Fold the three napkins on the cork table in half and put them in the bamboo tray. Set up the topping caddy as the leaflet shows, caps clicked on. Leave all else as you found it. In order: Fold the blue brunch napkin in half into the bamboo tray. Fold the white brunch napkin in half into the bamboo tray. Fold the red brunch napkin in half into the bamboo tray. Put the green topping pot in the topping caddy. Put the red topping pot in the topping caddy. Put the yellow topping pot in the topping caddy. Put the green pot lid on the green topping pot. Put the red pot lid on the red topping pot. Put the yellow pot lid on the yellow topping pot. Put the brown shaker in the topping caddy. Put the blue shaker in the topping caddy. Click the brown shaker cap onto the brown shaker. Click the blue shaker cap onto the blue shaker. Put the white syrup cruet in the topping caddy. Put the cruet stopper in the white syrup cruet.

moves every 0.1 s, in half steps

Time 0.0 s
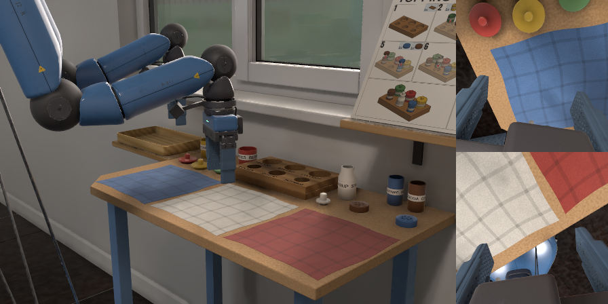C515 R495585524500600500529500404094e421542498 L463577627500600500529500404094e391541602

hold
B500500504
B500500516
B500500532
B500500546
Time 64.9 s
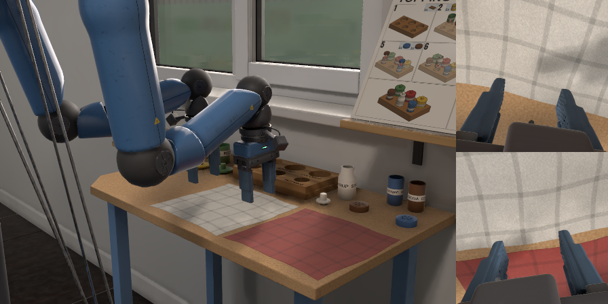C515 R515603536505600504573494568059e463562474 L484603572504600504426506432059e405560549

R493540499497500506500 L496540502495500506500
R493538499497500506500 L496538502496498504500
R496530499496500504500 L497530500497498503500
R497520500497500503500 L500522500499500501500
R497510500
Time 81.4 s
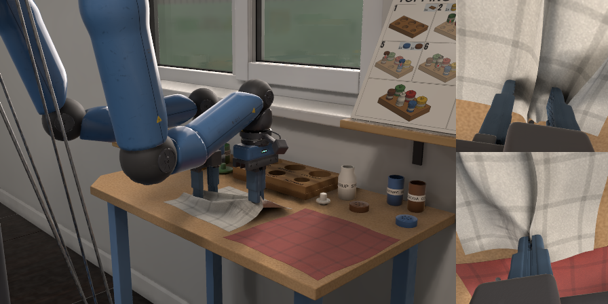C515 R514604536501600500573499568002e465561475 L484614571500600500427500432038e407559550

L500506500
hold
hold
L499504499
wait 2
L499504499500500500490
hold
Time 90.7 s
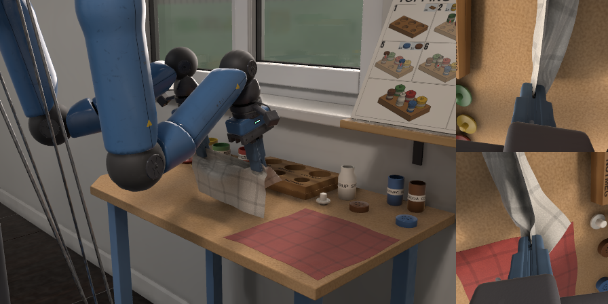C515 R516586538519597518571474566002e459562469 L484587572519597517429526434002e400561547

R506470503515500484500 L506470505515500484500
R504472504515500484500 L506472505515500484500
R506474505515500484500 L507476507515500484500
R506480505514500485500 L506484505514500485500
R504486504509500490500 L504488504509500490500
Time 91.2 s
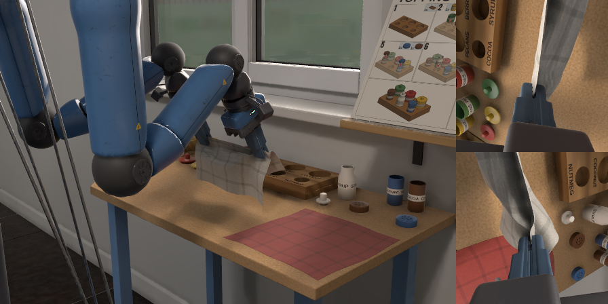C515 R517579539533589531565454560002e455563463 L486579573533589531435545439002e395562545

R503494503505500494500 L502494504505500494500
hold
R500500500 L500500500
hold
hold
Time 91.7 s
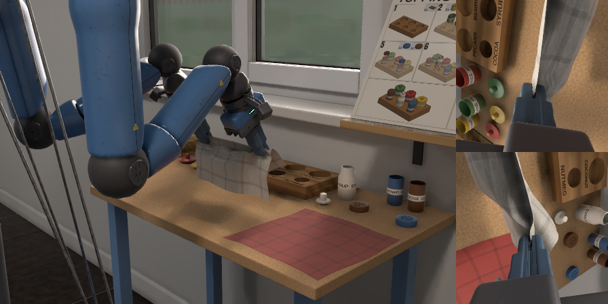C515 R518577540537586534563450559002e454563462 L486578574537587534436550441002e393562545

hold
hold
hold
hold
hold
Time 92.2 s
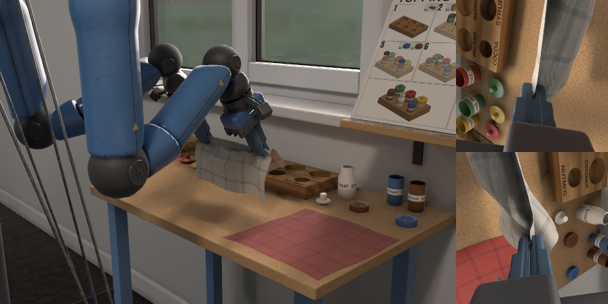C515 R518577540537587534563450559002e454563462 L486578574536587534436550441002e393562545

hold
hold
hold
hold
hold
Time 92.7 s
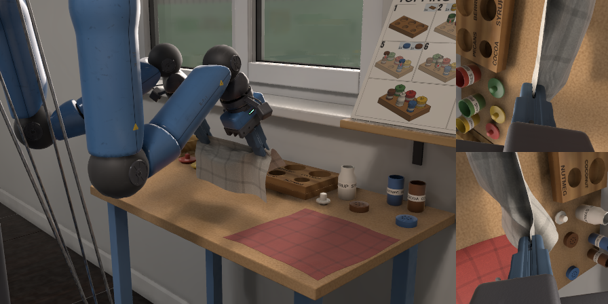C515 R518577540537587534563450559002e454563462 L486578574536587534436550441002e393562545

hold
hold
R500500500499502499500 L500498500
R500500500496502496500
R501498499494504495500 L501498501
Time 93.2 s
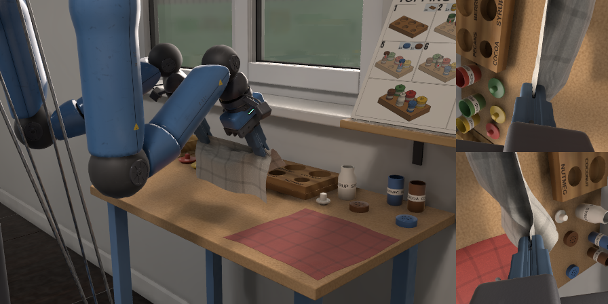C515 R518577540538587532563450559002e454563462 L486578574536587534436550441002e393562545

R501498499494506495500 L500496503
R503498500493506493500 L499496501
R503498500493506493500 L499496501
R501498499493506493500 L499496501501500501500
R501498499493506493500 L499496501
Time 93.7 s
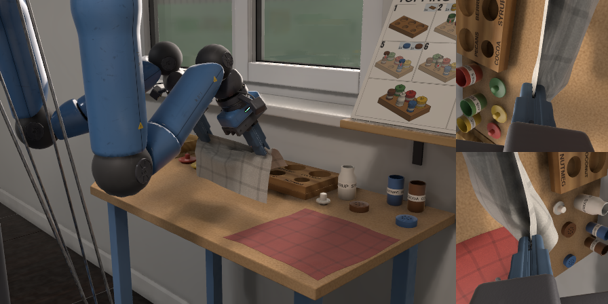C515 R518577540544586526564450559002e455563464 L486577574537587534436550441002e394562545

R501498499493504493500 L499498501
R501500499 L499498501
R501500499497502497500
hold
hold
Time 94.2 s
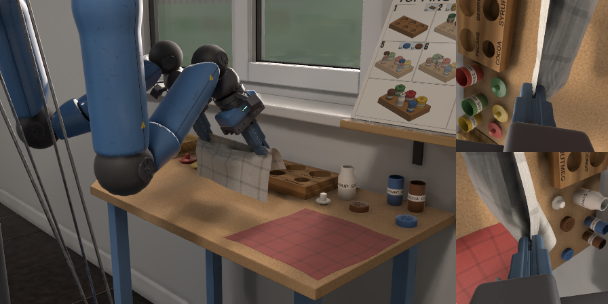C515 R518577540548585520563450559002e456563465 L486577574536587534436550441002e394562545

hold
hold
hold
hold
B500502500
B500507500
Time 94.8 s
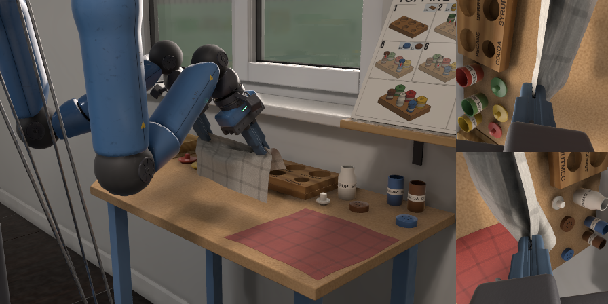C515 R518577540548585520563450559002e456563465 L486577574536587534436550441002e394562545

B500514500
B500522501
B499529501
B499535501
B499540501
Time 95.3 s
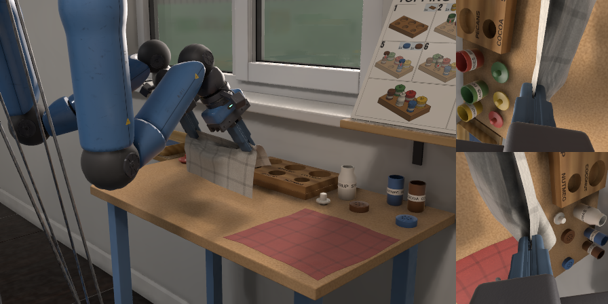C515 R511577548548585521563450559002e447563475 L479577582536587534436550441002e385562555

B500545501
B500549501
B499553501
B499556501
B499559501
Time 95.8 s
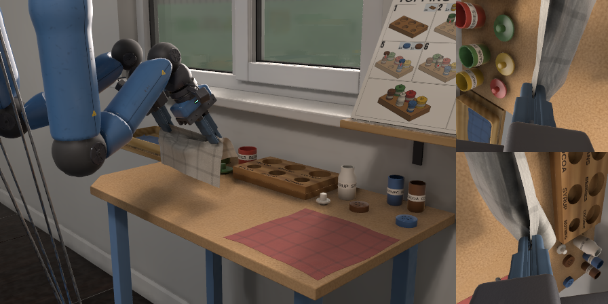C515 R490577571548585521563450560002e427563496 L458577605536587534436550441002e366562575

B499560501
B499561502
B499560502
B499559501
B499557501
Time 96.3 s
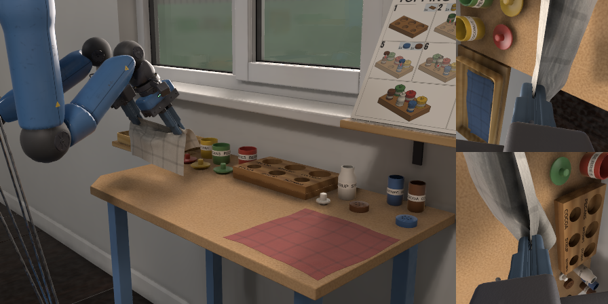C515 R466577596548585521563450560002e404563520 L433577630536587534437550440002e342562599

B499555501
B499551501
B499547501
B499542501
B500537501
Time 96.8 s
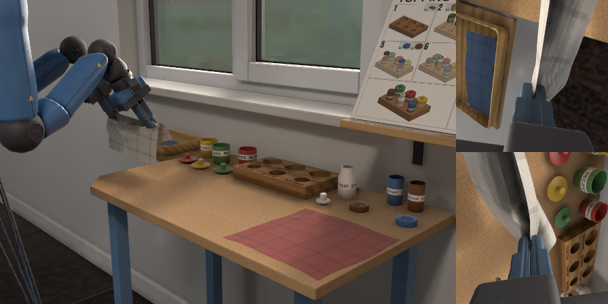C515 R446577616548585521562450560002e385563540 L413577650536587534437550440002e322562619

B500531501
B500525501
B499518500
B500511500
hold
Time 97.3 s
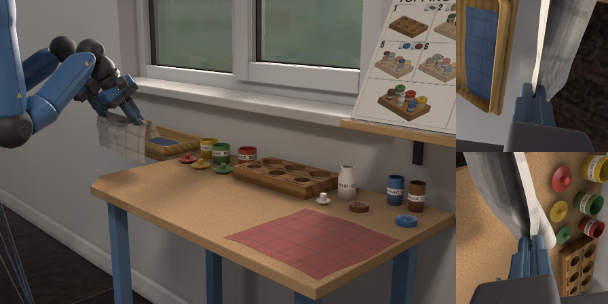C515 R437577625548585521562450561002e376563550 L405577659536587534437550440002e313562628

hold
hold
hold
hold
hold
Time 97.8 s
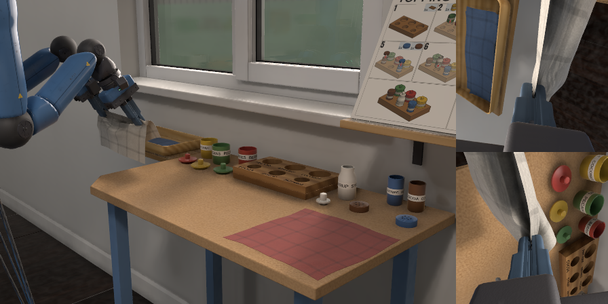C515 R438577625547585521562450560002e376563550 L405577659536587535437550440002e314562628

R499498501 L499500501500500500500
R500500500
hold
R501500499
hold
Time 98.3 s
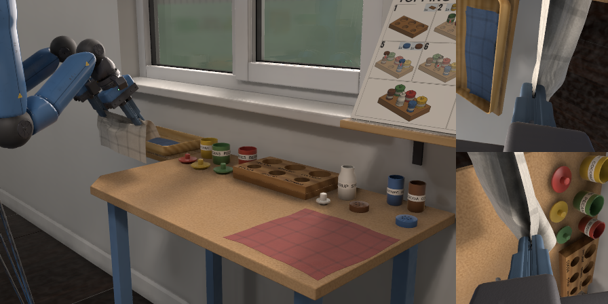C515 R437577626548585521562450560002e376563550 L405577659536587534437550440002e313562628

hold
hold
hold
hold
hold
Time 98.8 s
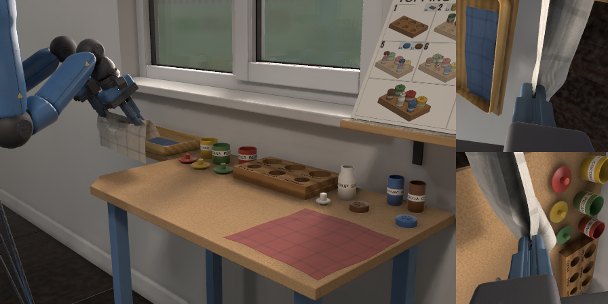C515 R437577626548585521562450560002e376563550 L405577659536587534437550440002e313562628

hold
hold
hold
hold
hold
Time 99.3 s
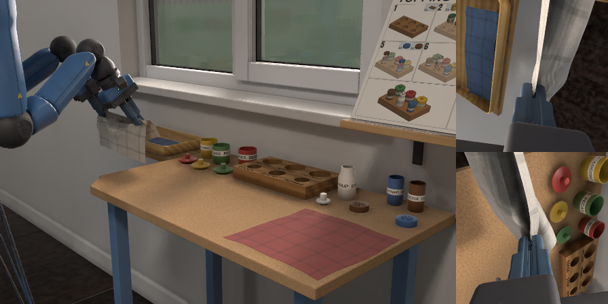C515 R437577626548585521562450560002e376563550 L405577659536587534437550440002e313562628

hold
hold
hold
hold
R493496513 L492496514
R484494529 L484494532
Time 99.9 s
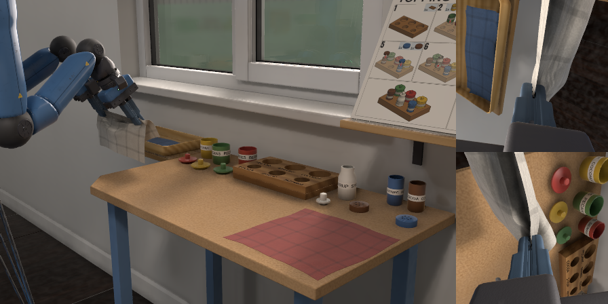C515 R437577627548585521562450560002e377563551 L404576661536587534437550440002e313562629

R476492549501500499500 L474492550501500499500
R472492564503502497500 L471490566504500496500
R475490570504502496500 L475490573506500494500
R481490570506502494500 L481490573506500494500
R488492571507500493500 L488492571508502494500
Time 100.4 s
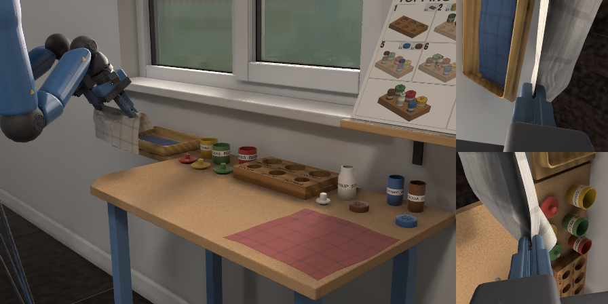C515 R430574643551583523561446558002e380562562 L398574678539585536439553442002e310562630

R493494568508500491500 L493494571510500493500
R499494565508502491500 L497494569508500491500
R503496564508502491500 L502494565510500490500
R510496562510500490500 L509496563511500491500
R516498562511500488500 L516496562511500488500
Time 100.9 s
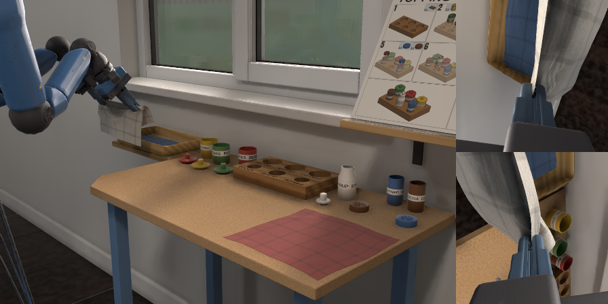C515 R430573662557577530557437553002e381559573 L398573696546578542443563447002e310562632

R524498564514500486500 L524496564514498486500
R531500566515500481500 L530498567517498483500
R537500566516500480500 L536500567518500481500
R543502563518500481500 L541502564519500483500
R544504553515500484500 L542502554515500484500
